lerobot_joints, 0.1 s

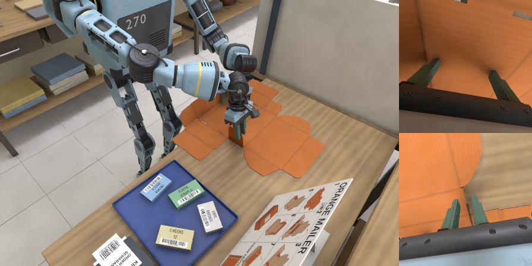R joints 82 -4 -85 41 63 -71 -133, 603 -6 852, 20 0 -98, 1 -100 0, 24. L joints 36 15 -27 90 38 -96 -61, 452 144 797, 0 -27 -96, 100 -1 0, 99. Torso joints 495. Base. Camera 965 -615 1582, -47 50 -73, 72 69 0
{"right_j1.pos": 82.4, "right_j2.pos": -3.5, "right_j3.pos": -85.1, "right_j4.pos": 41.4, "right_j5.pos": 62.9, "right_j6.pos": -70.6, "right_j7.pos": -132.5, "right_grip.pos": 22, "left_j1.pos": 36.3, "left_j2.pos": 15.5, "left_j3.pos": -27.4, "left_j4.pos": 89.9, "left_j5.pos": 38.2, "left_j6.pos": -96.4, "left_j7.pos": -60.7, "left_grip.pos": 90, "t1.pos": 495.4, "forward.pos": 0.0, "left.pos": 0.0, "turn_left.pos": 0.0}

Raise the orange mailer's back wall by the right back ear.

{"right_j1.pos": 82.5, "right_j2.pos": -3.8, "right_j3.pos": -85.0, "right_j4.pos": 40.9, "right_j5.pos": 62.9, "right_j6.pos": -70.6, "right_j7.pos": -132.8, "right_grip.pos": 19, "left_j1.pos": 36.0, "left_j2.pos": 15.3, "left_j3.pos": -27.7, "left_j4.pos": 89.0, "left_j5.pos": 37.9, "left_j6.pos": -95.2, "left_j7.pos": -61.2, "left_grip.pos": 91, "t1.pos": 494.8, "forward.pos": 0.1, "left.pos": 0.1, "turn_left.pos": 0.0}
